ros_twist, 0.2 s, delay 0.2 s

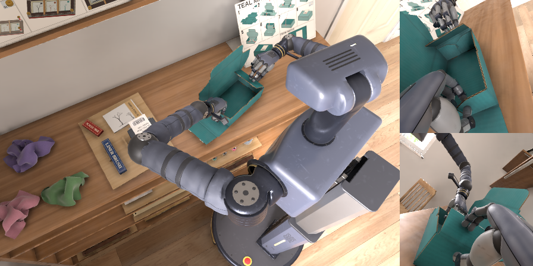R 417 -314 86, 6 71 -71, 7 70 71, 48, tips 15 16 124, 24 79 125, 6 78 125, -10 40 66, -22 39 60. L 417 -91 31, -11 -10 -99, -22 97 -8, 0, tips 18 -35 106, 20 -49 107, 6 -45 63, -10 -43 56, -22 -42 51. Base. Camera 20 421 1171, 32 -31 -90, -71 -70 -1

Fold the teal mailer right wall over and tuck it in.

right_twist: {linear: {x: 0.000, y: 0.026, z: -0.021}, angular: {x: -0.55, y: 0.04, z: 0.00}}
right_gripper: {position: 0.048}
right_thumb: {thumb_x: 0.000, thumb_y: 0.000, thumb_z: 0.000}
right_index: {index_x: 0.001, index_y: -0.010, index_z: 0.000}
right_middle: {middle_x: 0.000, middle_y: 0.000, middle_z: 0.000}
right_ring: {ring_x: 0.000, ring_y: 0.000, ring_z: 0.000}
right_little: {little_x: 0.000, little_y: 0.000, little_z: 0.000}
left_twist: {linear: {x: 0.000, y: 0.000, z: 0.000}, angular: {x: 0.00, y: 0.00, z: 0.00}}
left_gripper: {position: 0.000}
left_thumb: {thumb_x: 0.000, thumb_y: 0.000, thumb_z: 0.000}
left_index: {index_x: 0.000, index_y: 0.000, index_z: 0.000}
left_middle: {middle_x: 0.000, middle_y: 0.000, middle_z: 0.000}
left_ring: {ring_x: 0.000, ring_y: 0.000, ring_z: 0.000}
left_little: {little_x: 0.000, little_y: 0.000, little_z: 0.000}
cmd_vel: {linear: {x: 0.000, y: 0.000}, angular: {z: 0.00}}
